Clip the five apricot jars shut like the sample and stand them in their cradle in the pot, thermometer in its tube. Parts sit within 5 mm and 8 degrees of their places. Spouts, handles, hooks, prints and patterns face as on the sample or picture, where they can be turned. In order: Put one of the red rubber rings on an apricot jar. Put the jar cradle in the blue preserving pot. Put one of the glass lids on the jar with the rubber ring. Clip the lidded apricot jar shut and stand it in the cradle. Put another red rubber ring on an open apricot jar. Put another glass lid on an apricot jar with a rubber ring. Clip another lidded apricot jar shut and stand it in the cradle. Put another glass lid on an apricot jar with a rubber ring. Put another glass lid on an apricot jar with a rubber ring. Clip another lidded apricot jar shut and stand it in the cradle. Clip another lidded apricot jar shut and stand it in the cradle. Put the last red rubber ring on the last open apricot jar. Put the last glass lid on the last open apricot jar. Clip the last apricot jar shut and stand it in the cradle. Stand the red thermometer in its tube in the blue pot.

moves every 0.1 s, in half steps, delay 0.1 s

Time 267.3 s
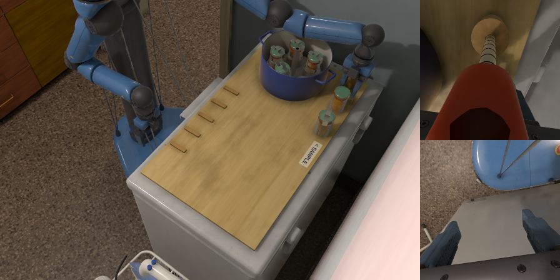C555 R439822481500600500560500580094e375761528 L622775495490599488579500439036e558724540

L500508500
L500502500
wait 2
L500500500500500500464
hold
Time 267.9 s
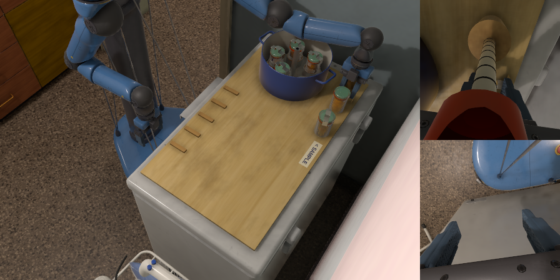C555 R439822481500600500560500580094e375761528 L623777495490599488579500439036e558724540

hold
hold
hold
hold
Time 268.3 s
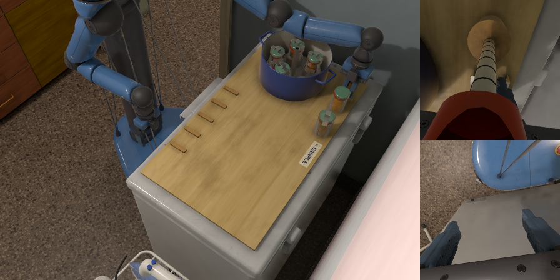C555 R439822481500600500560500580094e375761528 L623777495490599488579500439017e558724540

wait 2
R500496500 L500496500
R500486500e500486500 L500486500e500488502
R500474500e500470500 L500472500e500474502
R500462500e500460500 L500460500e500462500
R500452500e500460500 L498450502e500460500
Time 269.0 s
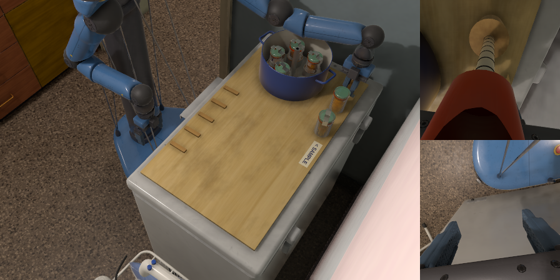C555 R439819481500600500560500580094e375758528 L623774494490599488579500439017e558721540

R500448500e500458500 L500446500e500460500
R500454500e500460500 L500454500e500460500
R500460500e500460500 L500460500e500460500
R500462500e500460500 L500462500e500462500
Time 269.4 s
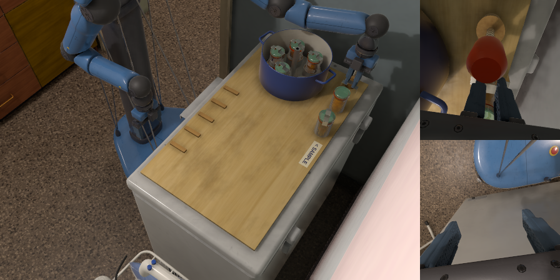C555 R439808481500600500560500580094e375750528 L623763495491599488579500439017e558712540

R500464500e500460500 L500464500e500462500
R498460500e500460500 L500460500e500462500
R498460500e500460500 L500460500e500462500
R500462500e500460500 L500462500e500462500
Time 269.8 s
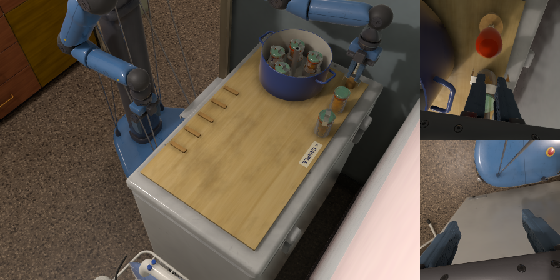C555 R439800481500600500560500580094e375741528 L623755495490599488579500439017e558703540

R500462500e500460500 L500462500e500462500
R500464500e500460500 L500462500e500464500
R500468500e500460500 L500468500e498464500
R500478500e500464498 L500478500e498468502
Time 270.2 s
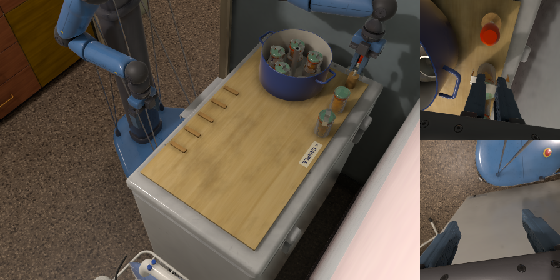C555 R439791481500600500560500580094e375732528 L623747495490599488579500439017e558695540

hold
R500498500
hold
L500496500
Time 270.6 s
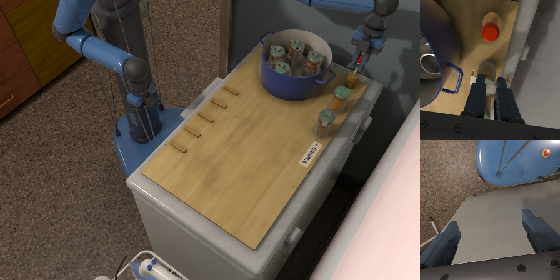C555 R439789481500600500560500580094e375728528 L622744495490599488579500439017e558690540

hold
L498498498500498500500
L490496490500492500500
L481496479498482498500
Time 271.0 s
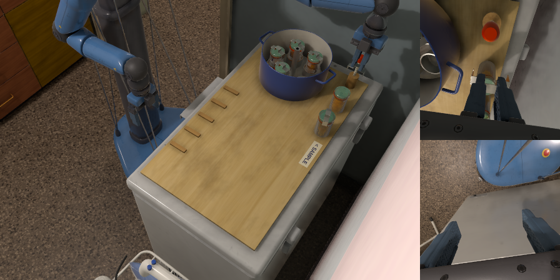C555 R439789481500600500560500580094e375728528 L623744494490599488579500439017e558691540

L469498465498470500500
L463502455500462500500
L463514457500462500500
L469528467500470500500
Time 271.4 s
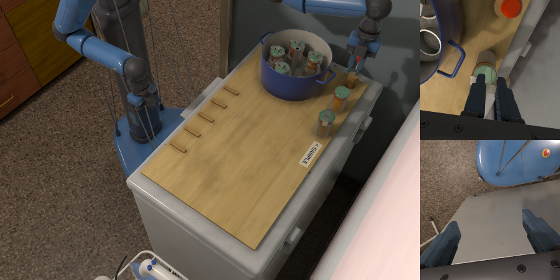C555 R439789481500600500560500580094e375728528 L617744487494599486590499457017e553697538

L483532479500482500500
L494528492
L498518500
hold
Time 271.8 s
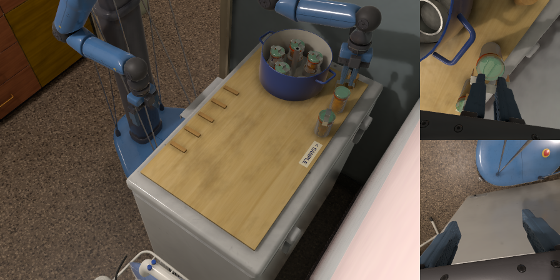C555 R439789480500600500560500580094e375728528 L612750482496599485596499471017e549702536

hold
hold
L500514498500498502500
L502528498
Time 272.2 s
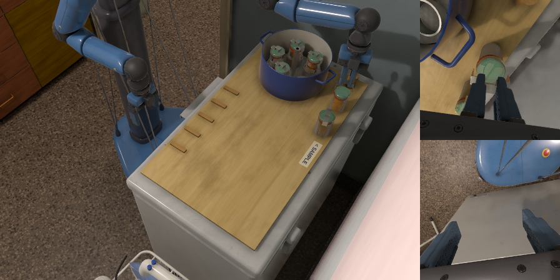C555 R439789481500600500560500580094e375728528 L612751482496599485596499471017e549702536

L502528500
L500522500
L498520500
L498518500
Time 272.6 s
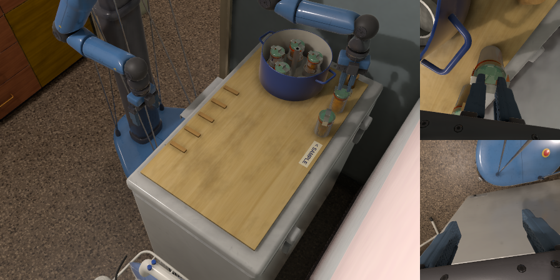C555 R439789481500600500560500580094e375728528 L612757482495599485596500472017e549702536

L500518500
L500520500
L500530500
L500540500
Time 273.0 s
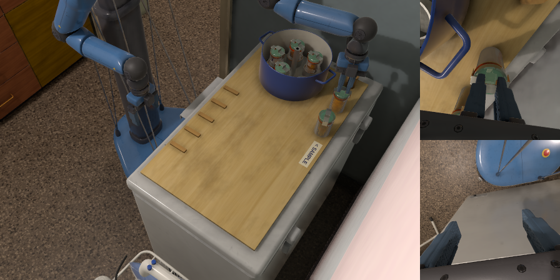C555 R439789481500600500560500580094e375728528 L612759482496599485596500472017e549702536

L498550498
L498558500
L498558500
hold
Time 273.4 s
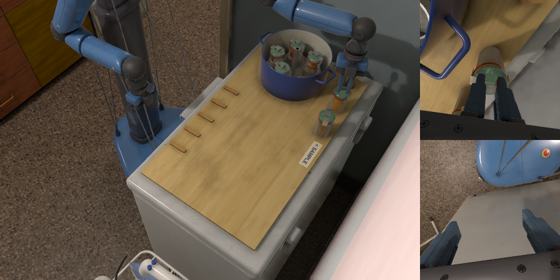C555 R438789481501600500560500580094e375728528 L612759482497599483596498472017e550700536

hold
L498556500
L500542500
L500524500
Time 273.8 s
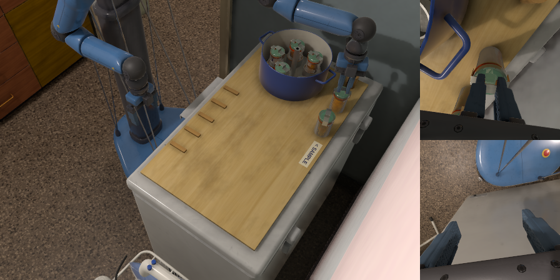C555 R438789481501600500560500580094e375728528 L612759482497599484596499472017e550701536

L500504500
L500486502
L500472502
L498462500
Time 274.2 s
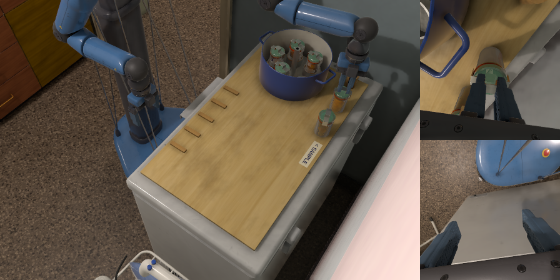C555 R440789480500600500560500580094e375728528 L613758482495599485596501472017e549703536

L496474500
L498488500
hold
L502498500
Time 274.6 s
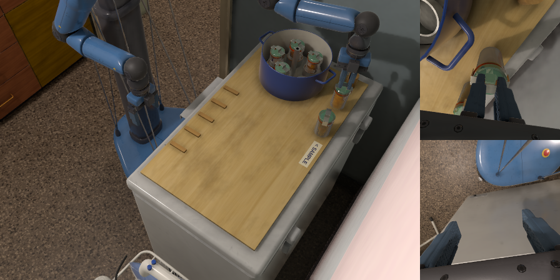C555 R439789481500600500560500580094e375728528 L612754482496599485596500472017e549702536

hold
hold
hold
hold
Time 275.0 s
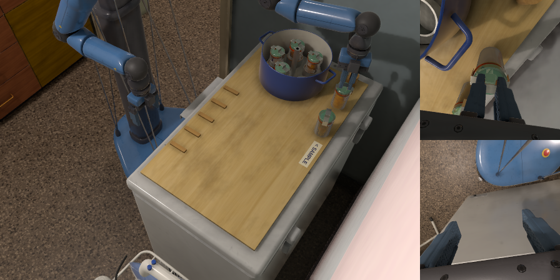C555 R439789480500600500560500580094e375728528 L613754482495599485596500472017e549702536

R500494500e498492500 L498490500e500492500
R500480500e498478500 L500478500e500480500
R500466500e500466500 L500464500e500464500
R498456502e500458500 L498454502e500458500
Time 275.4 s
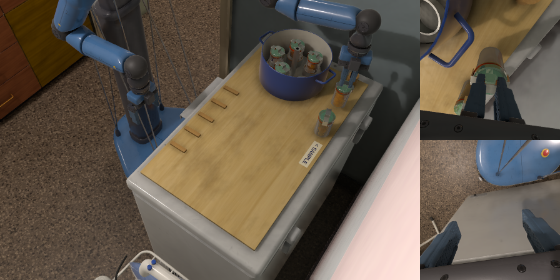C555 R439785480500600500560500580094e375726528 L613751482495599485596500472017e549700536

R498448502e500456500 L498444502e502456500
R498450502e500458500 L498446502e502456500
R500456500e500460500 L500454500e502456500
R500458500e500460500 L500456500e500458500
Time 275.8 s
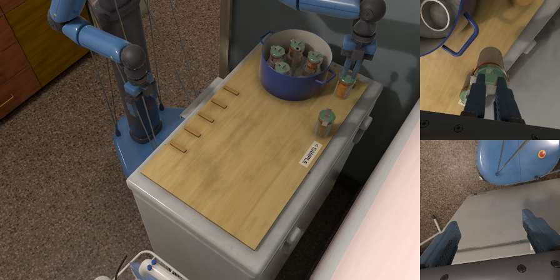C555 R439775481500600500560500580094e375716528 L612740482495599485596500472017e549690536

R500458500e500460500 L500456500e500458500
R498460500e500458500 L500458500e500458500
R498460500e500458500 L498458500e500458500
R498458500e500458500 L498454500e500458500
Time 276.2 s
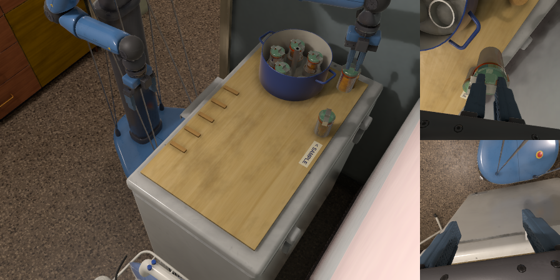C555 R439765481500600500560500580094e375707528 L613731482495599485596500472017e550681536

R500460500e500460500 L498456500e500458500
R500462500e500460500 L500460500e500458500
R500468500e500460500 L500466500e500460500
R500478502e500466500 L500476502e500468502
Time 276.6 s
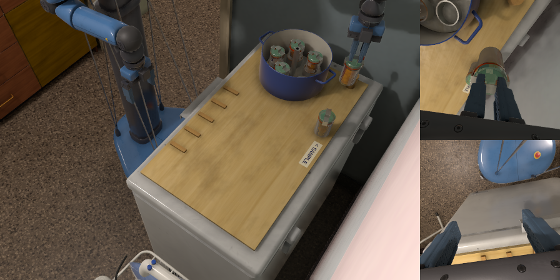C555 R439757480500600500560500580094e375698528 L612722482495599485596500472017e549672536

hold
hold
hold
R498498500
